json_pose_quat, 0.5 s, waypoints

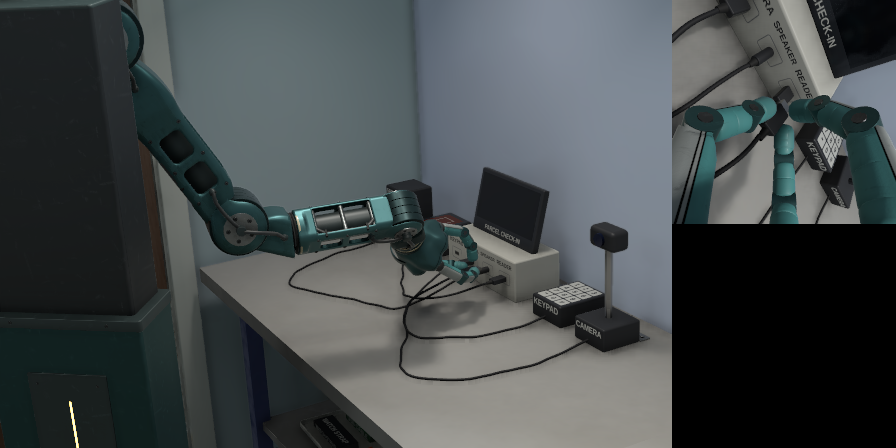R 443 -459 81, 62 -60 -51, -42 -80 43, 15, tips 0 -17 152, 12 7 150, -15 9 152. Base. Camera -1394 -710 799, 92 24 -32, 23 -97 -7
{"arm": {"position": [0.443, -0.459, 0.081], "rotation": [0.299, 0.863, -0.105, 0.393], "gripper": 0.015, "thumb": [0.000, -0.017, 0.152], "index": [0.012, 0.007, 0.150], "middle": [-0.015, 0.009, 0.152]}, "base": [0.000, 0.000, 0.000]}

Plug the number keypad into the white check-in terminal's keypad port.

{"arm": {"position": [0.557, -0.378, 0.075], "rotation": [0.309, 0.861, -0.127, 0.383], "gripper": 0.000, "thumb": [0.000, -0.013, 0.151], "middle": [-0.011, 0.006, 0.150]}}
